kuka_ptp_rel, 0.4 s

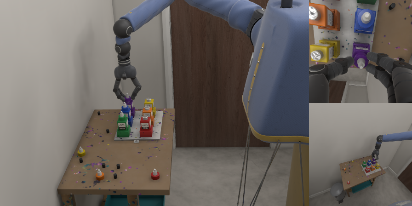R joints 109 49 -119 109 -73 7 146, 722 -332 122, 0 1 -100, 100 3 0, 27, tips 0 -26 176, 15 23 177, -15 23 177. Torso joints 724. Base. Camera 412 1325 946, 9 -88 -46, -100 -7 -6

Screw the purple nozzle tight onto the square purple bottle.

PTP_REL {A1 1.39, A2 -0.38, A3 -1.61, A4 0.09, A5 0.81, A6 0.76, A7 -19.09}
GRIP(29.6)
SET_thumb({thumb_x 0.0, thumb_y -1.0, thumb_z 0.1})
SET_index({index_x 0.0, index_y 1.2, index_z 0.1})
SET_middle({middle_x 0.0, middle_y 1.0, middle_z 0.1})
